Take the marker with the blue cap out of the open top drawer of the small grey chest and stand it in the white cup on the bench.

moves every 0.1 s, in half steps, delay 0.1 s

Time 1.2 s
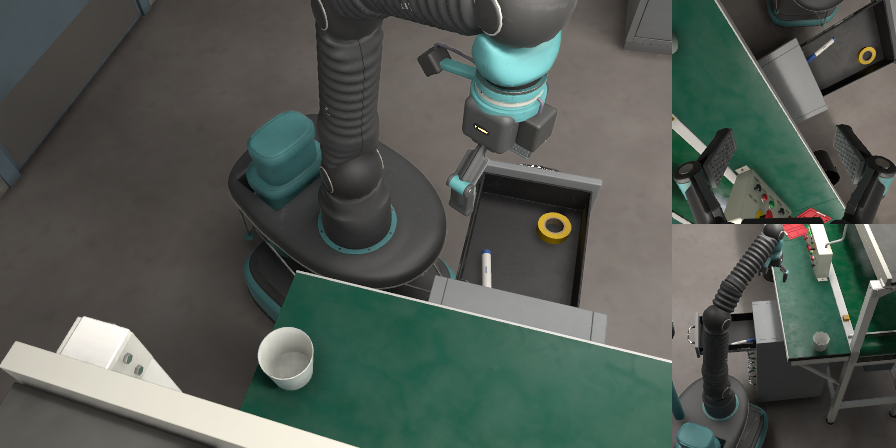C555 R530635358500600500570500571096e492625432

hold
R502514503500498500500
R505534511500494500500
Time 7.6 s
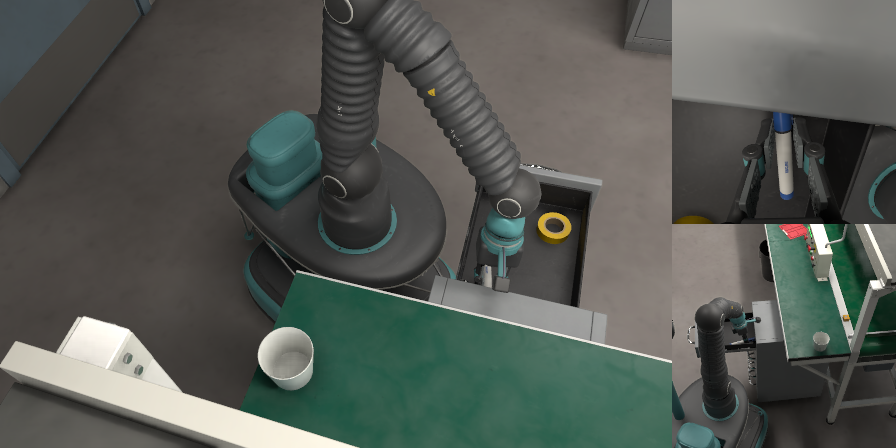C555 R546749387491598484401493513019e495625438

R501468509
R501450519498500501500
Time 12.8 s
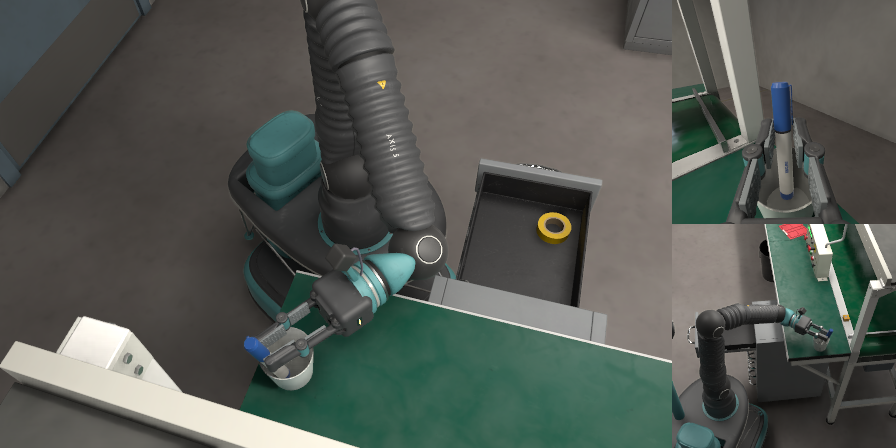C555 R463672326418500442442501582019e487624440

hold
hold
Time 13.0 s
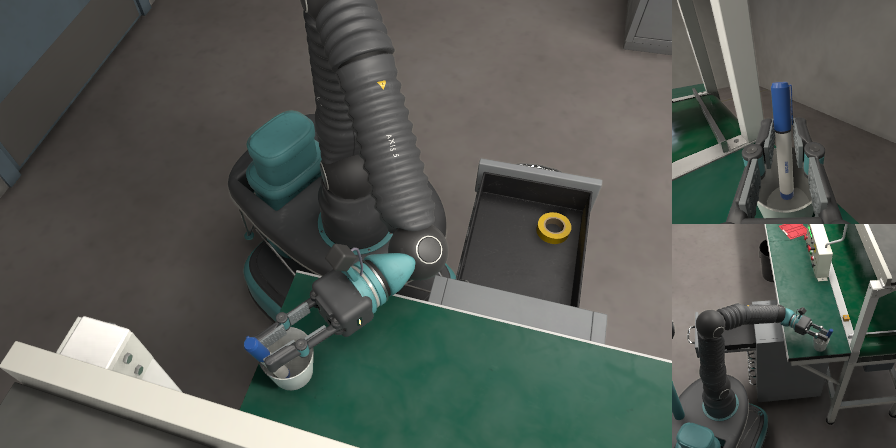C555 R463672326418500442442501582022e487624440

hold
hold
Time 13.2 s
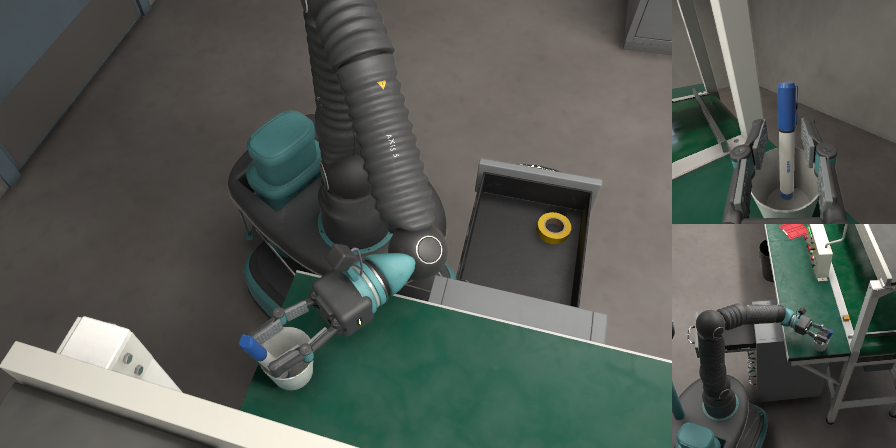C555 R463672326418500442442501582036e487624440

hold
R510494508500500500503
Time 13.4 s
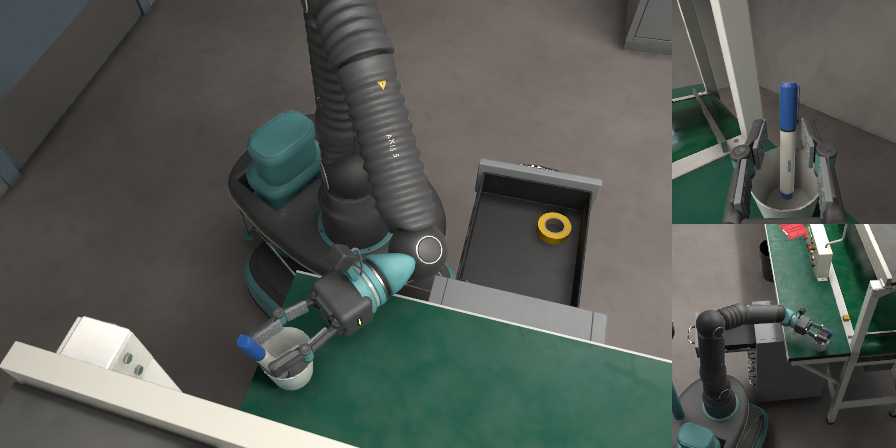C555 R463672326418500442442501582036e487624440

R525488519
R543474531500500500540
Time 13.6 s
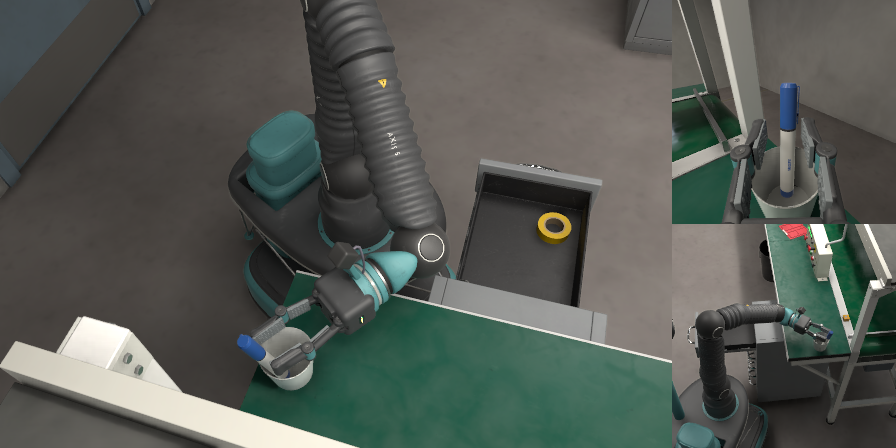C555 R464671327418500442442501582036e487624440

R555456538500500500540
R555448538499500498540
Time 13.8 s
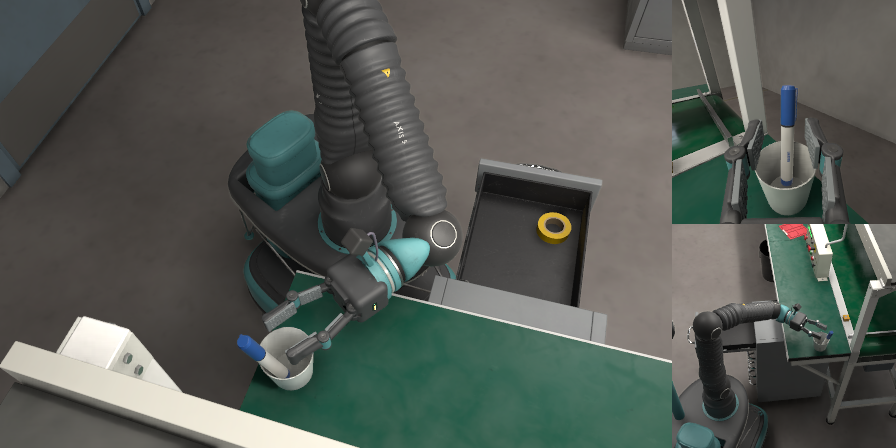C555 R469668330418500442442501582052e486624443

R542452530500500500535
R525466519
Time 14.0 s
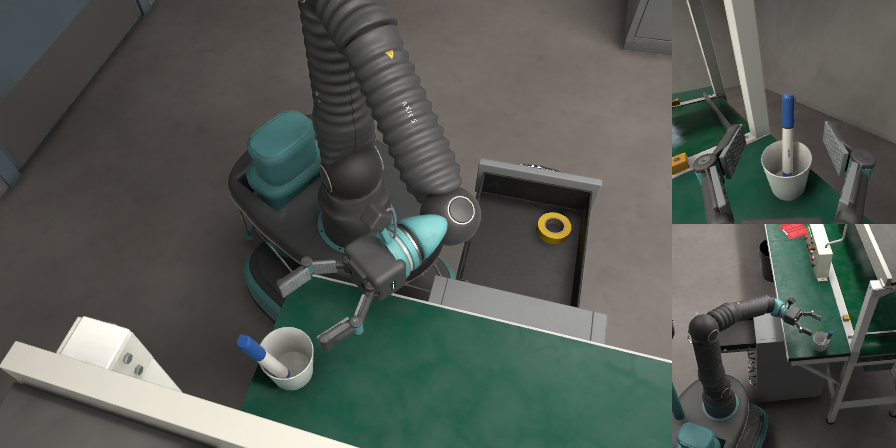C555 R475663334418501442442501582090e484624447

R510482508
hold
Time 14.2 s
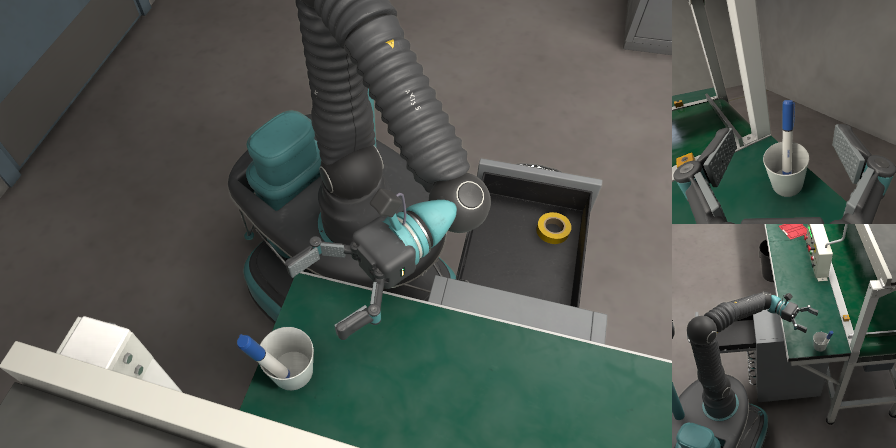C555 R477660336418501442442501582096e483624449

hold
R500500500
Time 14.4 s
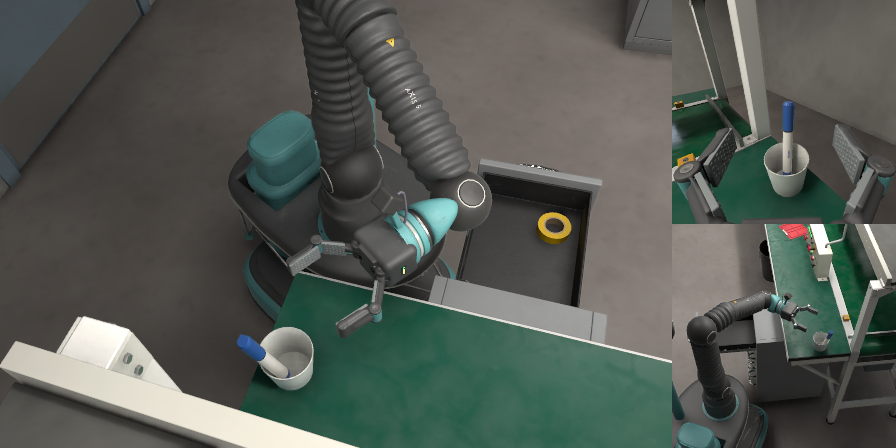C555 R477660336418500442442501582096e483624449

hold
hold
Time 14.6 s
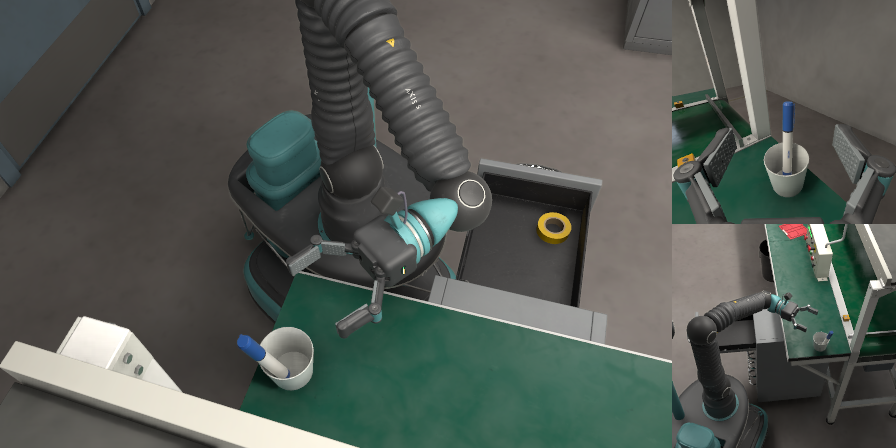C555 R477660336418500442442501582096e483624449

hold
hold
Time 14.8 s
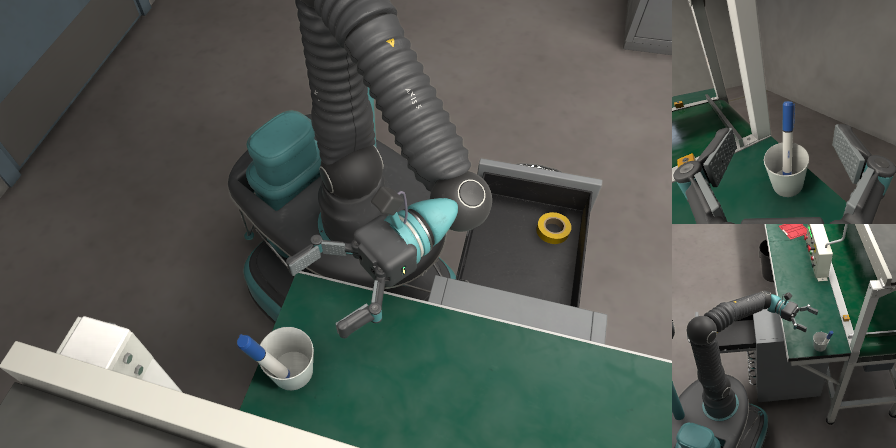C555 R477660336418500442442501582096e483624449

hold
hold
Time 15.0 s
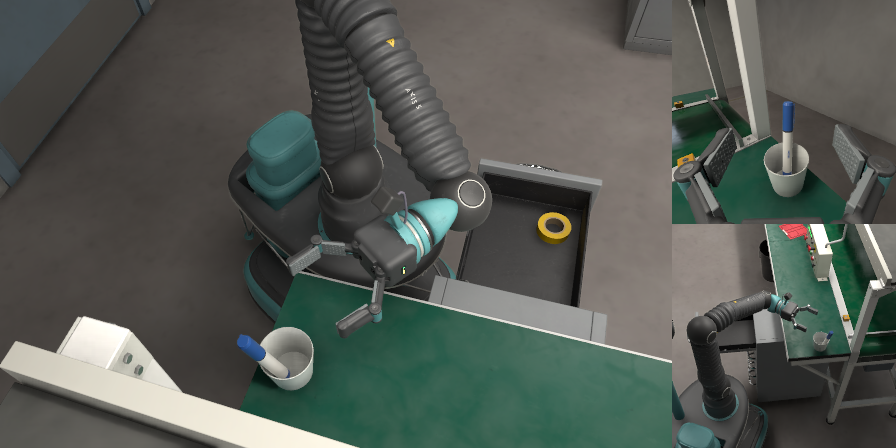C555 R477660336418500442442501582096e483624449

done
